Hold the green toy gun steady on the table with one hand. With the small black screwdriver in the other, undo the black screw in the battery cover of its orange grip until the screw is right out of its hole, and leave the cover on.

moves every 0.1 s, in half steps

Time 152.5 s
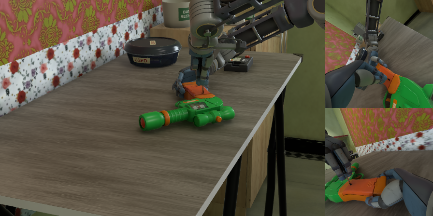C519 R515605586508545411400500491043t513511604i520567605m505567605r491537546e606554603 L520592567493599509498508400000t513458604i520460605m505457606r491463547e588518504

L502498500t501493498i499502499m500507497
L502502500
L502506500
Lt501492497m500507496
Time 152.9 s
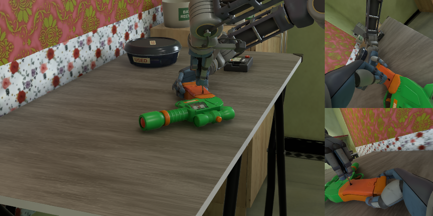C519 R515605586508545411400500491043t512511604i520567605m505567605r491537546e606554603 L520592567492599509498509400000t513458604i521460605m505457606r491463547e588518504

Lt501491497i498503499m500508496
Lt501490496m500508495
Li498504499
Lt501489496
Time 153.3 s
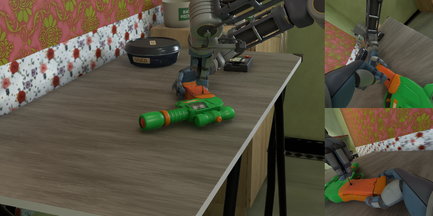C519 R515605586508545411400500491043t512511604i520567605m505567605r491537546e606554603 L520592567492599509498509400000t513457604i520458605m505456606r491463547e588518504

L502500496i498505498
L502496496
L502496496
L500498498t501493498i499503499m499507497
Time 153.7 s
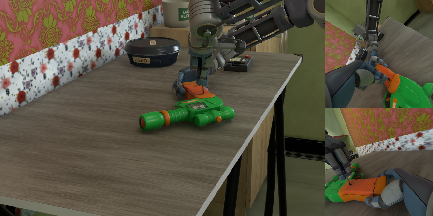C519 R515605586508545411400500491043t513511604i520567605m505567605r491537546e606554603 L520592567493599509498508400000t513458604i520459605m505457606r491463547e588518504

L500502498
L502504498
L502504498t501492497
Lt501491496i498504498m500507496
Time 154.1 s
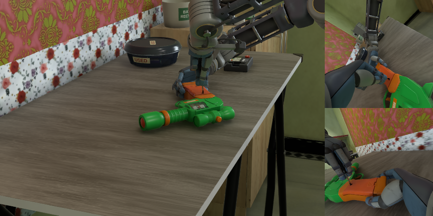C519 R515605586508545411400500491043t512511604i520567605m505567605r491537546e606554603 L520592567493599509498509400000t512458604i521459605m504457606r491463547e588518504

Lt502490496m500508496
L502504498
L502506498498500500500t502489496
L504510498494500506500
L508516497493500511500
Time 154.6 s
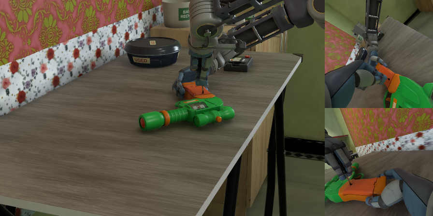C519 R515605586508545411400500491043t512511604i520567605m505567605r491537546e606554603 L520592567491599508497507400000t512458604i520459605m504458606r491463547e588518504

L508524497492500507500
Rt502516498m501492499 L508532495494496502500
L508536495496478498500i498505498
L508540495496458496500
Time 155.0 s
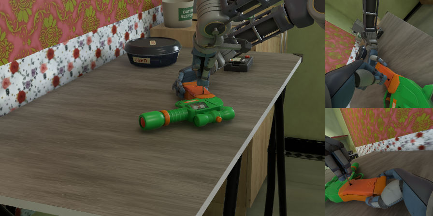C519 R515605586508545411400500491043t512511604i520567605m505568605r491537546e606555603 L521592567487599505504506400000t512458604i520460605m504458606r491463547e591514505

L508540495496450498500i498505498
L510540495496448498500
L510540495494448496500
L510540497494448496500
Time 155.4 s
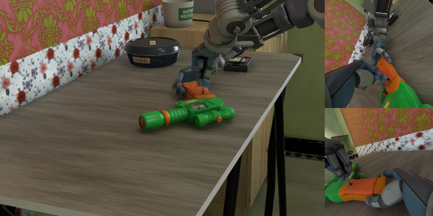C519 R515605586508545411400500491043t513512605i520567605m505568605r491537546e606555602 L521592568486599500541506409000t512458604i520460605m504458606r491463547e598507509

L510540497496448496500
L510540497496450496500
L508540495496468496500
hold
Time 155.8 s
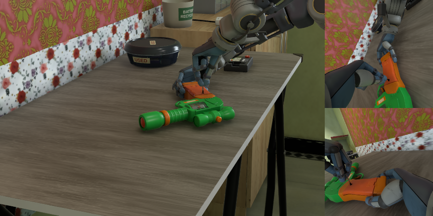C519 R515605586508545411400500491043t513511605i520567605m505568605r491537546e606555602 L522592568486599496568506427000t512458604i519460605m504458606r491463547e606505519

hold
L508542495494478494500
L508542495494456494500
L510542497496448496500
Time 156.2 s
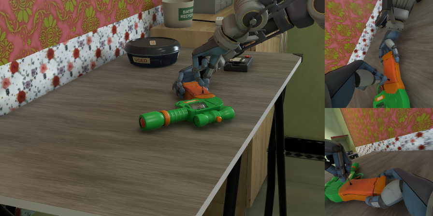C519 R515605586508545411400500491043t513512605i520567605m505568605r491537546e606555602 L522592568488599493579505439000t512458604i519461605m504458606r491463547e612506528

Rt502514498 L508542497496446496500
L508542497496446494500
L508540497494446494500
L506540498494446496500
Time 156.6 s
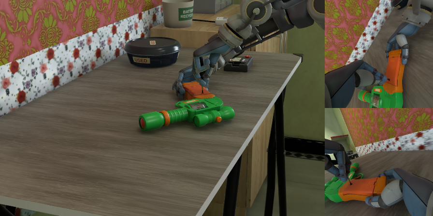C519 R515605586509545411400500491043t513512605i520567605m505568605r491537546e606555602 L522592569492599489596505474000t511458604i519461605m504458606r491463547e624519548

L506540498496446496500
L506540498496444496500
L506540498496448496500
L508540495498466496500
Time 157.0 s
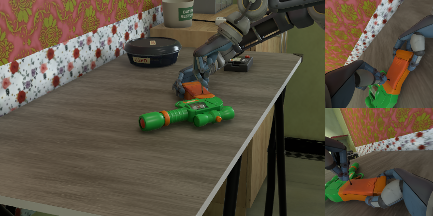C519 R515605586509545411400500491043t513512605i520567605m505568605r491537546e606555602 L522592570496599486599506512000t511459604i519461604m504458606r491463547e628536558

hold
L506540494498496494500
hold
hold
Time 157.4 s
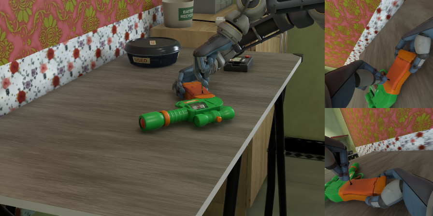C519 R515605586509545411400500491043t513512605i520567605m505568605r491537546e606555602 L522592570497599486598506518000t511459604i519461605m504458606r491463547e628538559

L506526496500498496500
L504514498
L502506500500500498500
L502500498500500500500
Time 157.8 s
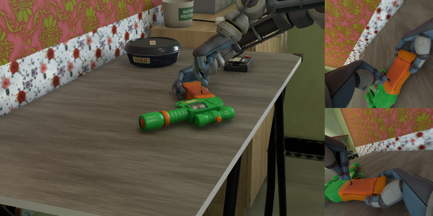C519 R515605586509545411400500491043t513511605i520567605m505568605r491537546e606555602 L522592570497599486598506518000t512458604i520460605m504458606r491463547e628538558

L502494498
L502490498502502500500
L502490494502522500500t502493497i499504498m501505497
L503492492500546500500
